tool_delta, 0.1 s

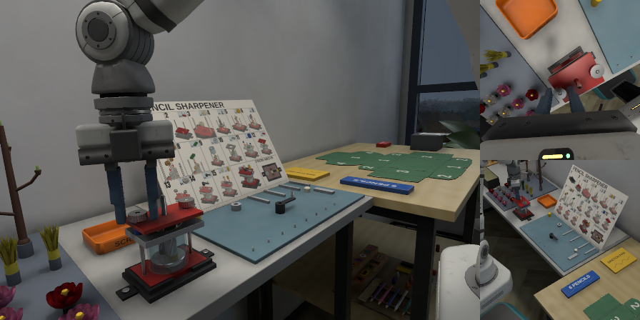R -146 134 365, 0 100 -1, 96 0 27, 31. Camera 245, -1 19 98, 100 5 0

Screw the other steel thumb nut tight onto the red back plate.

R500500500500500479500
